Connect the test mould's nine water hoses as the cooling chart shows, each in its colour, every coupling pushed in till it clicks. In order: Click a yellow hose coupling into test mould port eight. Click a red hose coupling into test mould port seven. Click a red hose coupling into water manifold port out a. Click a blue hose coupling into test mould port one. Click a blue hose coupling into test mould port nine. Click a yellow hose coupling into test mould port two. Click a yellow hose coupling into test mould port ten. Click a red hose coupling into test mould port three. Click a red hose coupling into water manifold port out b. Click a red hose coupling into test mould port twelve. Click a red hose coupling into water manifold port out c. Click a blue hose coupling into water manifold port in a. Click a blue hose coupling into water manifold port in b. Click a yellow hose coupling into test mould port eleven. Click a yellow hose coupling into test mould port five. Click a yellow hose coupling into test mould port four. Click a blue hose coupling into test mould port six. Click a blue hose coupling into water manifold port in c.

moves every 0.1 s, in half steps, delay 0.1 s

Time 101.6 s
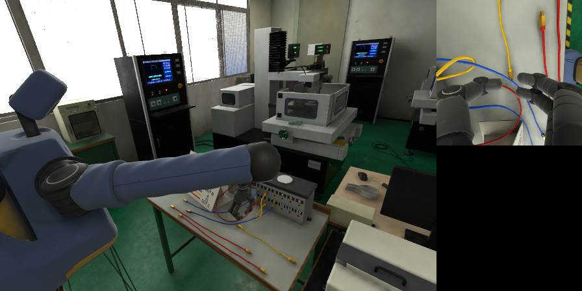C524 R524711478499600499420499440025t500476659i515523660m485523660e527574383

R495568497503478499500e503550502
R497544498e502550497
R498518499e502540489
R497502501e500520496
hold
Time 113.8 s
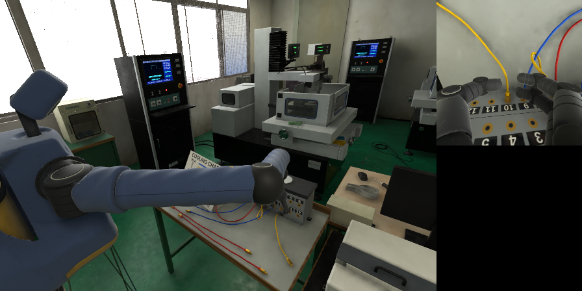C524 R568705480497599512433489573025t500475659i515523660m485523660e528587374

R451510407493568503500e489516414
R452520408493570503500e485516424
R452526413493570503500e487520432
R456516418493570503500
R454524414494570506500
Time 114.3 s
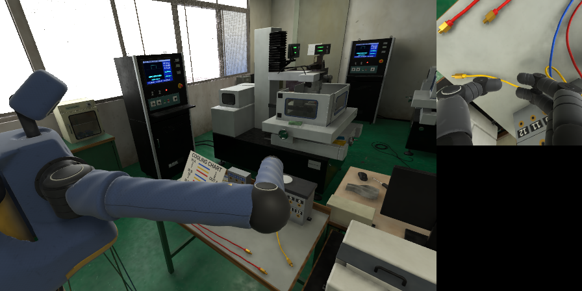C524 R556707456503600508487493599025t500475659i515523660m485523660e525589351

R453522411495570504500
R452524408495568504500
R452524406495564504500
R452530406497556505500e472510427
R455536415498542503500e471506431
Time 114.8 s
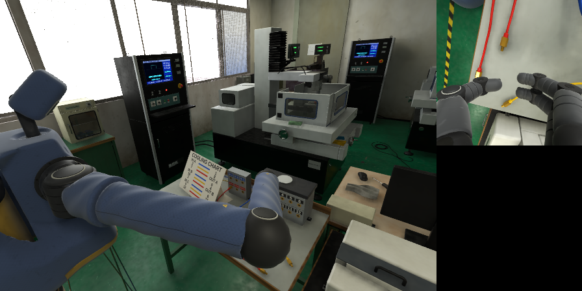C524 R544714432502600502547498588025t500475659i515523660m485523660e519593331

R462540428498526503500e476504446
R476538455499512502500
R488530481
R493514496
R496502500
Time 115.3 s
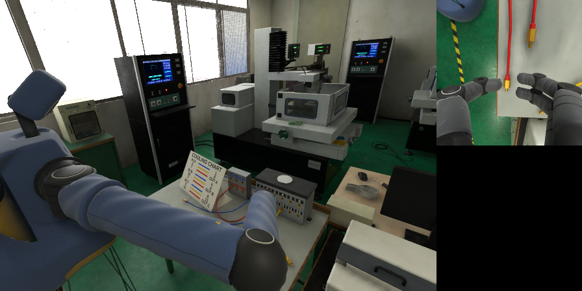C524 R537724417500600501566499575025t500475659i515523660m485523660e514595320

hold
hold
hold
hold
hold
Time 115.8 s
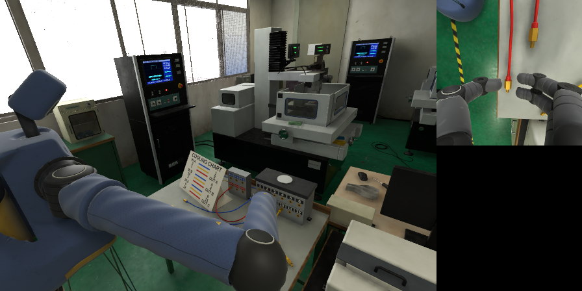C524 R536725416500600501566499575025t500475659i515523660m485523660e514595320

hold
R497498501
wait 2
R497498501
R497508501
R498520499
R497528498
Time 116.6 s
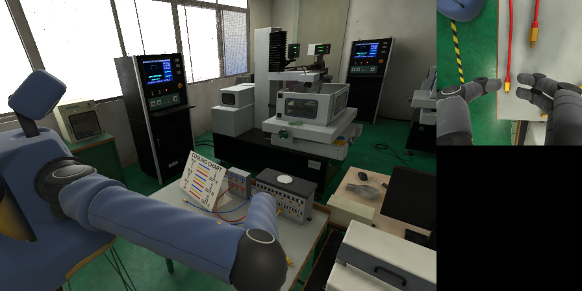C524 R536727417500600500566500576025t500475659i515523660m485523660e515595321

R497532498
R497528498500502500500
R498518499
R497506501
hold
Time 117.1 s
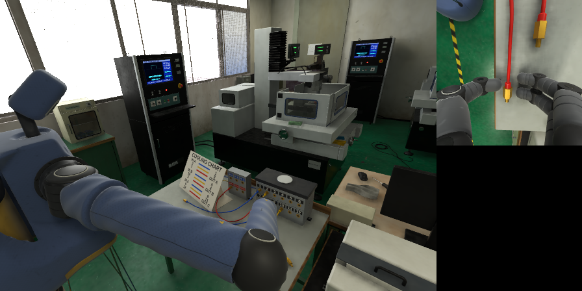C524 R537734416500600500566500575025t500475659i515523660m485523660e516597323

hold
hold
Rt500506500i500496500m500496500
hold
Ri500496500m500495500
Rt500503500i500496500m500495500
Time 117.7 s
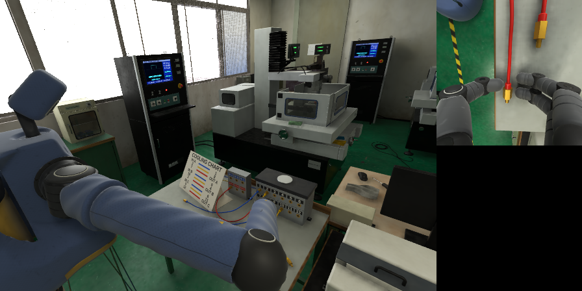C524 R537734416500600500566500575019t500479659i515520660m485521660e515598323

Rt500502500i500496500m500496500
Rt500503500i500496500m500495500
Rt500503500i500496501m500495501
Rt500504500i500496501
Rt500499500i500495500m500501500
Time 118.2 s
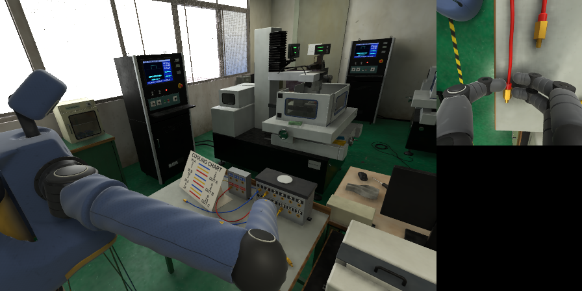C524 R537734416500600500566500575009t500483659i515515660m485515660e515598323

Ri500495499
Ri500494499
Ri500495500
Ri500495500
Ri500495500
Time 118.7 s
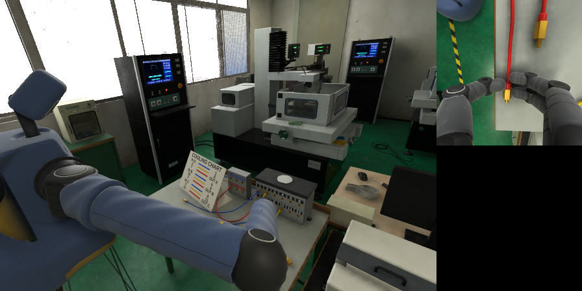C524 R537734416500600500566500575007t500482659i515508660m485516660e515598323

Rt500504498i500498498m500498499
Rt500505498i500498498m500497499
R497492501
R497480501m500497499
R498462499500498500500
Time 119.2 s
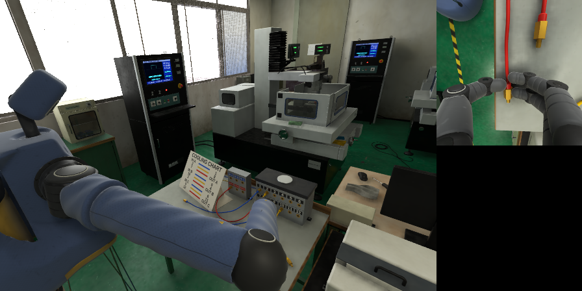C524 R537734416500600500566500575005t500484658i515507660m485515660e515598323

R498444499500496500500
R498424499501488498500m500497499
R497406501501478498500
R498394503501466498500
R499390509501458498500e493474484
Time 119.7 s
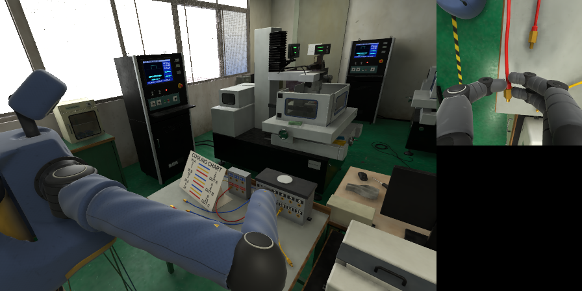C524 R537718416501600501559498581004t500484658i515507660m485515660e513594317

R505398526501452498500e503474502
R513412552502448497500
R519436577502446497500
R525462594502444497500
R527484603504440498500
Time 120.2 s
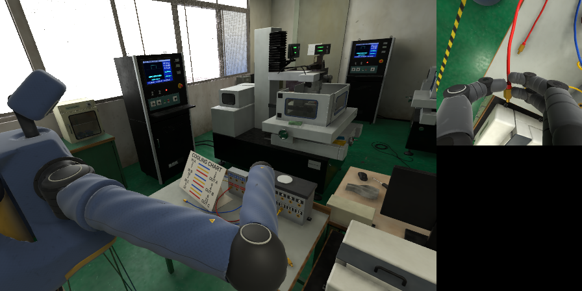C524 R539695426503600505519495598004t500484658i515507660m485514660e514588320

R526492604504440498500e536494584
R525494602504442498500e533490585
R527494603505442499500e529492587
R527496603505444499500e526498588
R527496603505448499500e522496595
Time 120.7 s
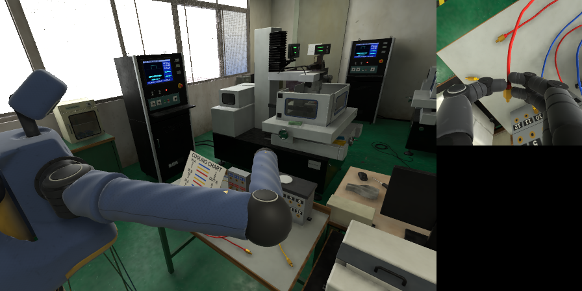C524 R547693453500600509466492594004t500484658i515507660m485514660e523586343

R526498604505452499500
R527496603505456499500
R530502602505464499500
R535510598503474499500i500496498
R537522585501484498500e503506607
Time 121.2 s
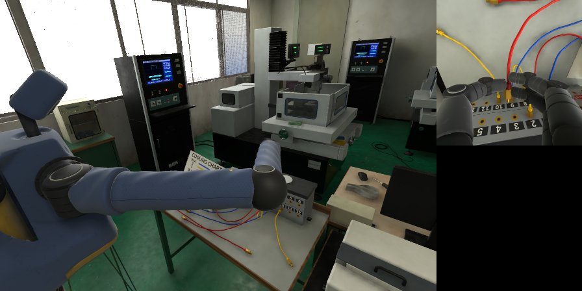C524 R555693481495599512431488571004t500484658i515507661m485514660e528585370

R538530565
R533528543t500504499
R522522525
R511510513501500498500
Rm500497499
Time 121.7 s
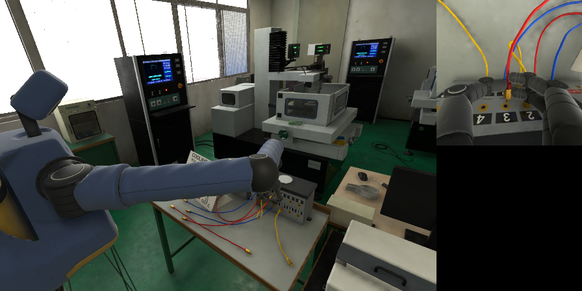C524 R564701497494599512426488566004t500484659i515507661m485514660e528588390

R497496501
hold
R498496499501500498500
hold
hold
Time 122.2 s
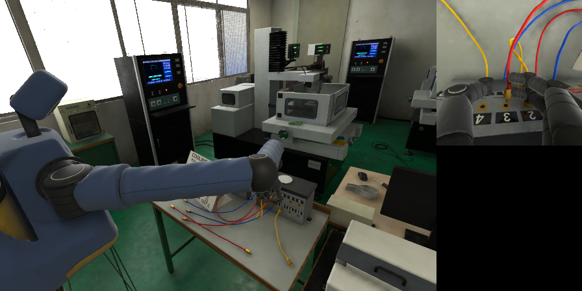C524 R565701498494599512425488565004t500485659i515508661m485514660e528588391

hold
hold
hold
R496496500
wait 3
R500498500498500503500
R503498502495502504500
R506498506493502503500
